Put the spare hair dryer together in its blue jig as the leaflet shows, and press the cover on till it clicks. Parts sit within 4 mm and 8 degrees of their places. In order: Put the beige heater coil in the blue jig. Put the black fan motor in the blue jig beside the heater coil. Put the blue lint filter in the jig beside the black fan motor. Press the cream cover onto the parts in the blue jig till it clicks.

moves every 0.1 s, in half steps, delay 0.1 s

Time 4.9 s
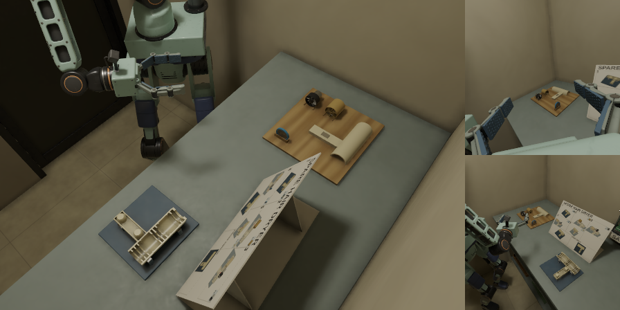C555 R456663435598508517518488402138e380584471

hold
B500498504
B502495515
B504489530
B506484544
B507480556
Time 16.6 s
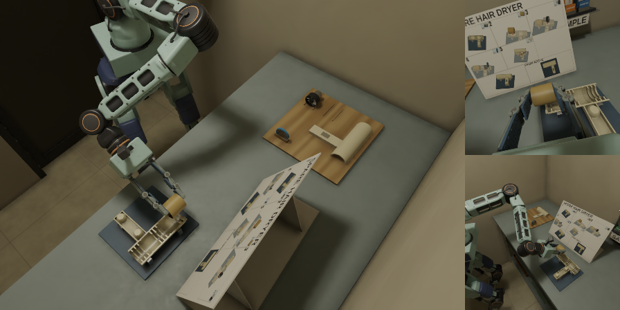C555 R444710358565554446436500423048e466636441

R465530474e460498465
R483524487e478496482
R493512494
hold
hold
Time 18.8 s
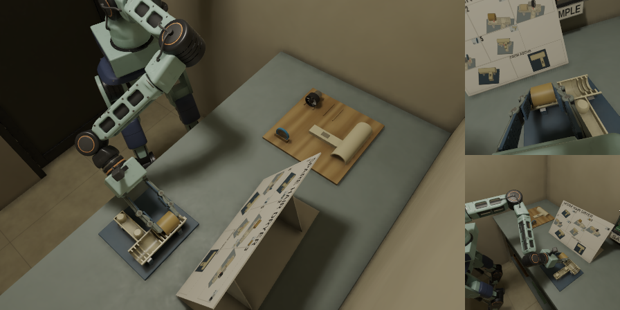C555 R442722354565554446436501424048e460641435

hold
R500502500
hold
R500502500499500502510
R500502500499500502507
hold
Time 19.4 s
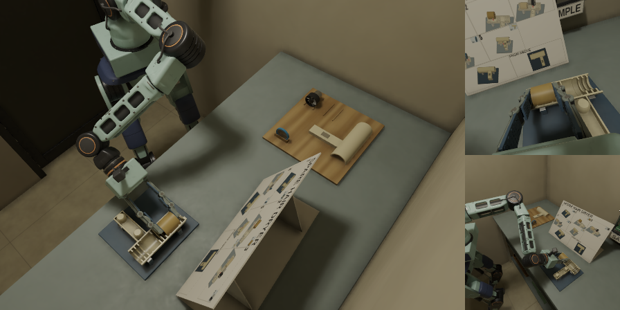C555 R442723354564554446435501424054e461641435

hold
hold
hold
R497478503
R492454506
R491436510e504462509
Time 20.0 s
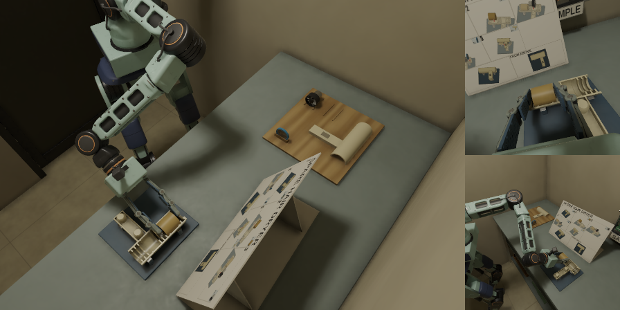C555 R441718354564554446435500424056e461637436

R496432514e507460514
R509440521e515462522
R523456529501500498500e525466531
R548476546e538472545
R566490557e554474564
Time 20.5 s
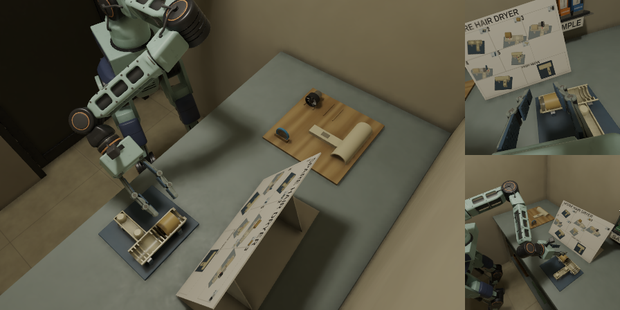C555 R446704362564554446435501424056e467627444

R578498566501500502500e556474577
R581500571503500503500e556472587
R582500573e554476595
R582502575503498503500e546474599
R582502575e539472603
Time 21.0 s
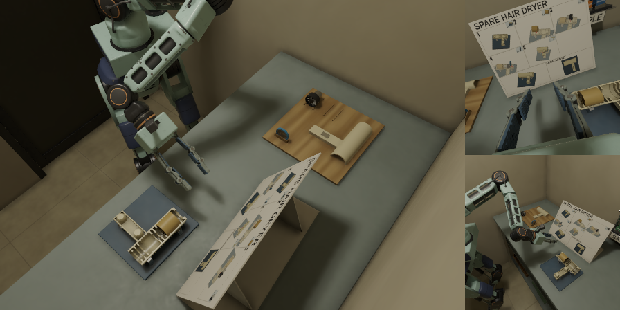C555 R468704381563557447435501424056e482620469

R580500573503500503500e530470607
R580500575e522470611
R579500577503500503500e510472610
R579502579e505472615
R579502579503500503500e495474612
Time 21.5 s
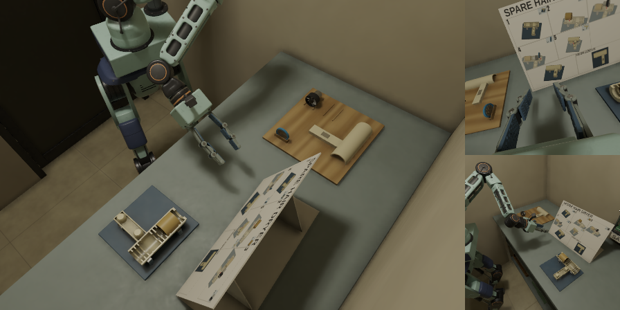C555 R489704402561559448435501424056e486612499

R579500579e488474610
R576500580501500502500e478476606
R574500579503500503500e472476600
R574502579
R576502582501500502500
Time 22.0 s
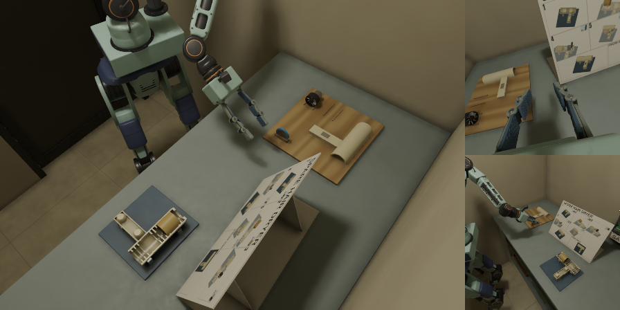C555 R510704424560562449435501424056e480606528

R574500581503500503500e461482577
R573498583e465504586
R573500583503498503492e467526593
R573500585e465530586
R571500583501500502500e466518568
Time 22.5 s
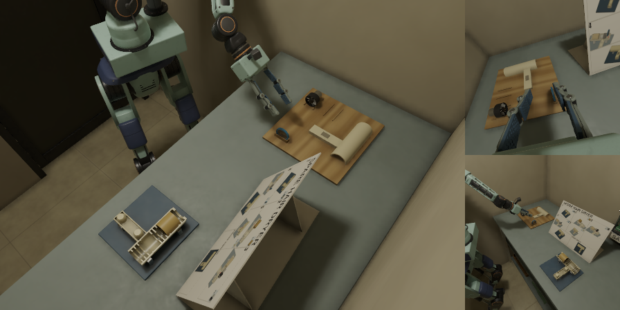C555 R530705447558565451435501424048e470608551

R569502582e469504548
R569508584503500503500e474494526
R567518584e482500520
R562526578e492512516
R549534565e500520515
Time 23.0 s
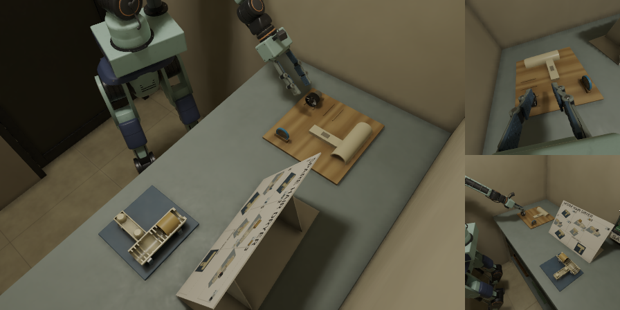C555 R548708470557567451434501424048e464609559

R532530542e506522510
R515518521e505514505
Re501506502
hold
hold
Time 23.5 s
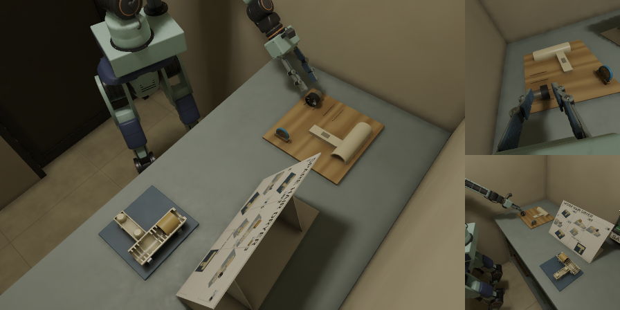C555 R552712476557567452435501424048e464612561

R503518497e507522504
R508534494501500502500e514542510
R508540492e516548508
R506536493e515540504
R505528495e512532503
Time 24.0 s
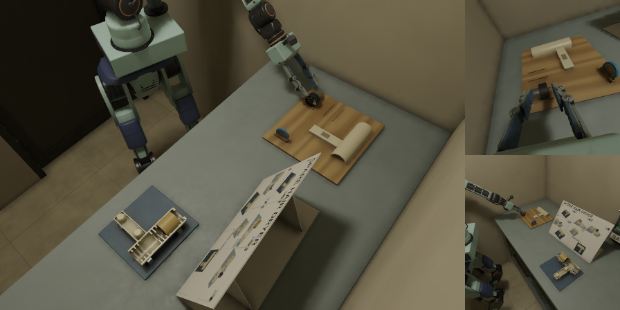C555 R554720475556568452434501424048e468621562

R505518497e505520505
R501510498e501510504
Re499502502
hold
R500500500500500500468
hold
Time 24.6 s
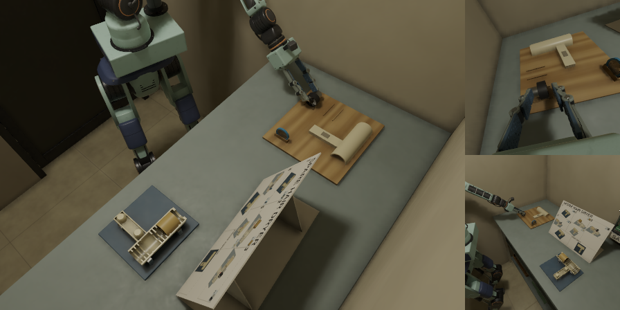C555 R554723474556568452435501424048e469624563

hold
hold
hold
hold
hold
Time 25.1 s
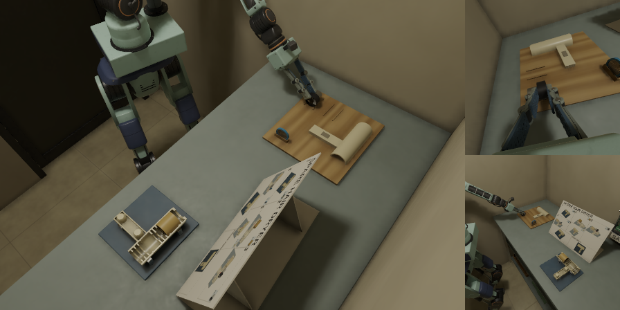C555 R554723474556568452435501424021e469624563

R500500500500500500492
hold
hold
hold
hold
R499480498
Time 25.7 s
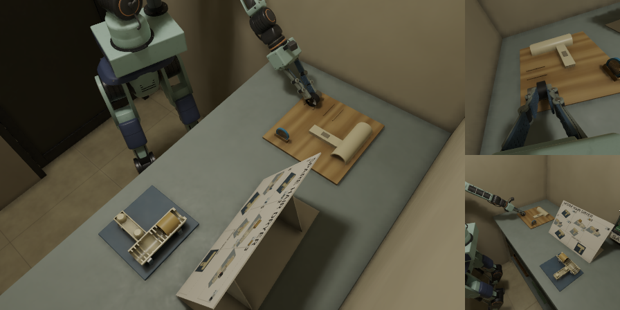C555 R554723474556568452435501424021e469624563

R495458495
R485438486
R477426475
R466434464
R457452451
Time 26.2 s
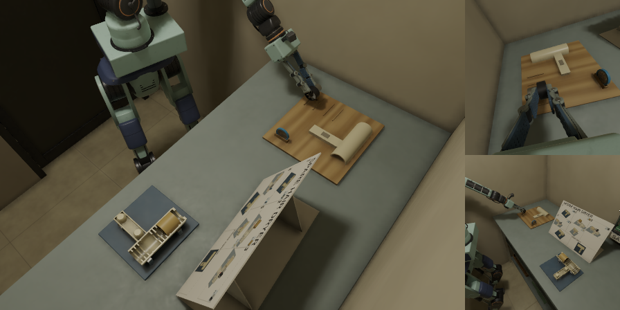C555 R551708470556568452435501424021e465608558

R446472436499500498500
R434488427
R430494422
R428498419498502499500
R428500419498502499500
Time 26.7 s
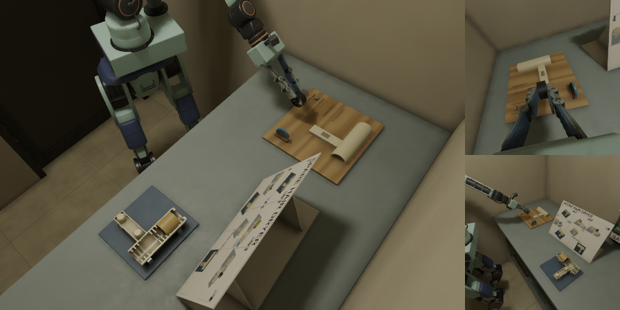C555 R534703451557567452435501424021e469612556

R428500421
R426498421499500498500e546532452
R427500423e548534442
R427500423498500499500e547528430
R426500421e545522415
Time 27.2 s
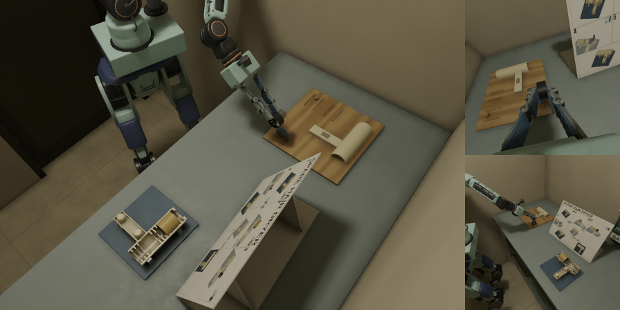C555 R515703430558566451435501424021e481619541

R426500421498500499500e541520405
R428498421e535518398
R425498422498500499500e528518392
R427500425e520518385
R425500422499500498500e513518379
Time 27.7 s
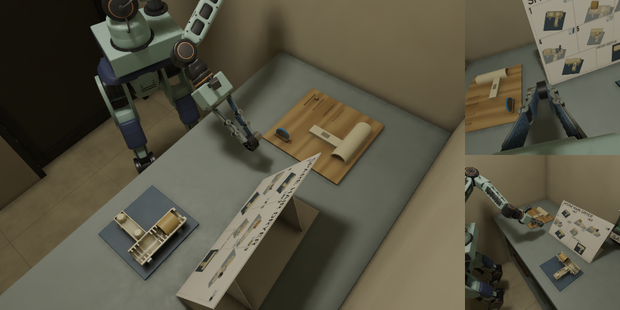C555 R494703408558565451435501424021e490624512

R425500422e503516379
R423500422498502499500e492516380
R425498424e483520384
R425498424498500499500e478522387
R425500424e467520388
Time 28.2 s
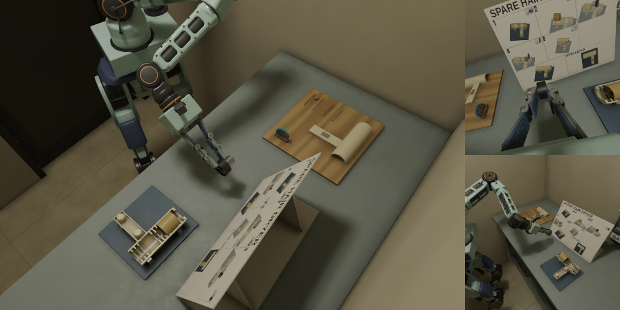C555 R474703387559564451435501424021e488629479

R423500424e460518392
R422498426498502499500e452516399
R423498424e447516403
R422500426498500499500e441518408
R424500426e437516415
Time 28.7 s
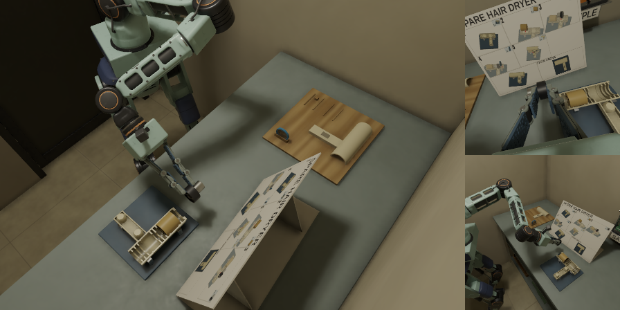C555 R453703366560563450436501424021e475634451

R422498426e435516423
R422498428498502499500e432516428
R427502433e430514436
R441512443e439520449
R455526457e454528463
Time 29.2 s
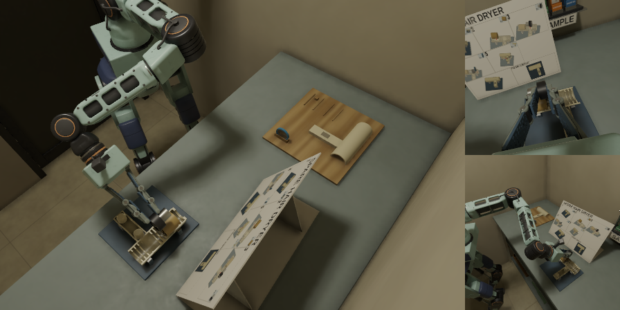C555 R432703346561562450436501423021e457639432

R472544474e467530475
R485554486e479530484
R492544492e488524491
R499524498e497514497
Re498508499
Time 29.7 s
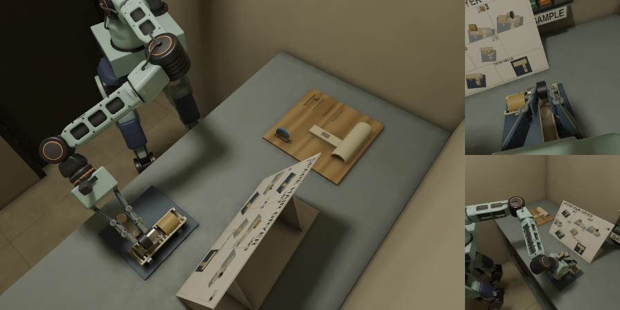C555 R427714341560562450435501424021e451645428

R499502502
hold
R500500500
hold
R500504500
R500510500
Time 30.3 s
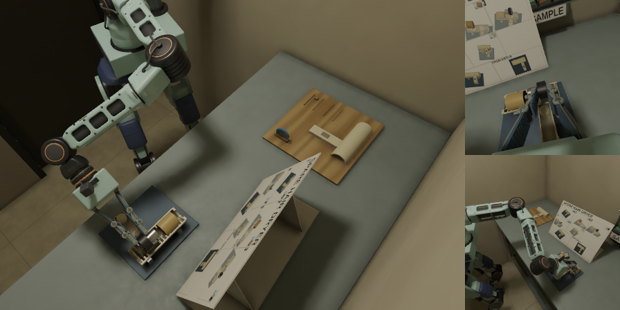C555 R427715341560562449435501424021e451646428

R500516500
R500518500
R498512499500498500500
hold
hold
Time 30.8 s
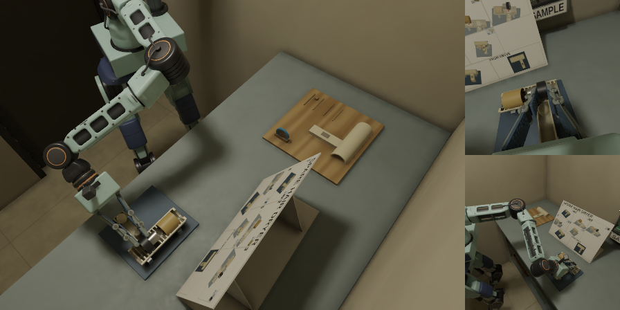C555 R426719341561562450436501423021e450647427

hold
R502506501
R500514500
R500512500e502512501
hold
hold
